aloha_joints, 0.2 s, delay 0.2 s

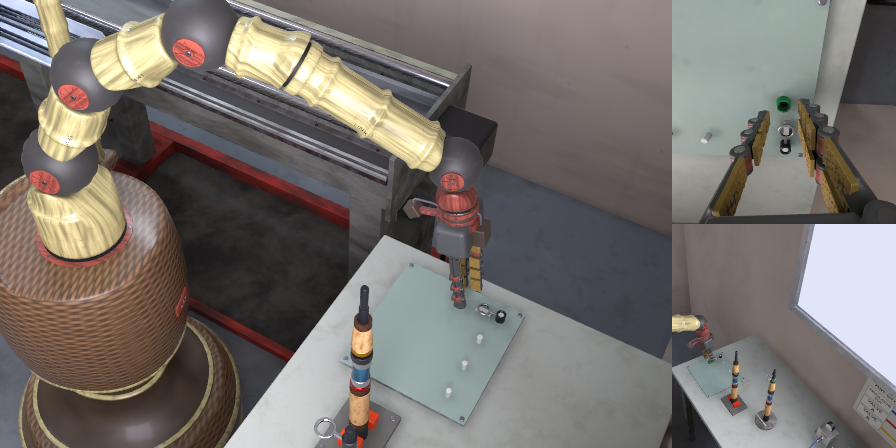R joints 2 27 23 71 -4 49 15, 759 -39 45, 18 -5 -98, 26 97 -1, 35. Torso joints 20. Camera 707 -913 1166, -13 65 -75, 98 20 0
[0.037, 0.468, 0.398, 1.237, -0.061, 0.856, 0.260, 0.26, 0.020]

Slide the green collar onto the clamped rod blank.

[0.037, 0.472, 0.405, 1.241, -0.062, 0.841, 0.261, 0.26, 0.020]
